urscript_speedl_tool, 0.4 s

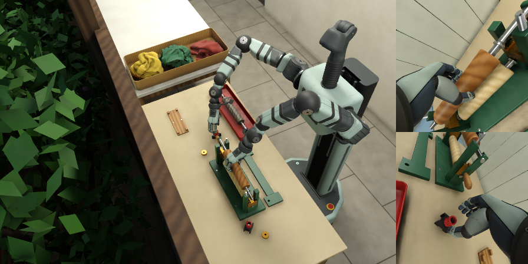R -24 1404 1135, 7 100 -4, -31 -1 -95, 45, tips 12 10 104, 18 68 106, 4 68 105, -11 68 103. L 52 1323 839, 3 100 -6, 93 0 36, 38, tips 12 -16 104, 18 -66 105, 3 -66 105, -10 -66 103. Base. Camera 1487, -7 78 62, 100 9 0

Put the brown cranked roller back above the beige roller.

speedl(in_tool([0.000, 0.000, 0.000, 0.00, 0.00, 0.00]), a=5) # right
rq_move(111) # right
set_thumb([0.000, 0.000, 0.000]) # right
set_index([0.000, 0.000, 0.000]) # right
set_middle([0.000, 0.000, 0.000]) # right
set_ring([0.000, 0.000, 0.000]) # right
speedl(in_tool([0.004, 0.000, 0.048, 0.00, 0.00, 0.00]), a=5) # left
rq_move(183) # left
set_thumb([0.000, 0.000, 0.000]) # left
set_index([0.000, 0.000, 0.000]) # left
set_middle([0.000, 0.000, 0.000]) # left
set_ring([0.000, 0.000, 0.000]) # left
set_base([0.000, 0.000, 0.000])
